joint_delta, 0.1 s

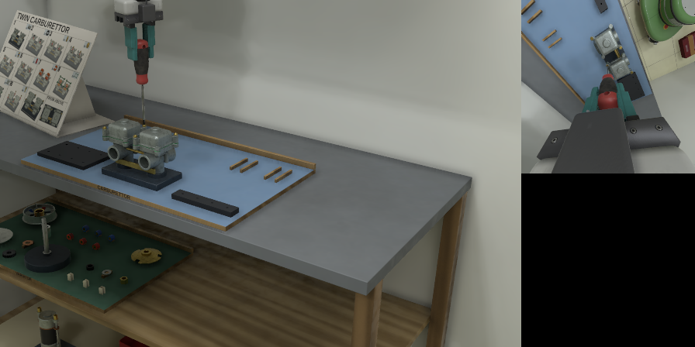R joints -62 83 88 127 -85 -96 45, 654 -1 300, 0 0 -100, -94 34 0, 31. Torso joints 595. Base. Camera -581 -1080 705, 78 48 -39, 53 -85 2

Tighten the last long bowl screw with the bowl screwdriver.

R499491500499507495624490 B500500500
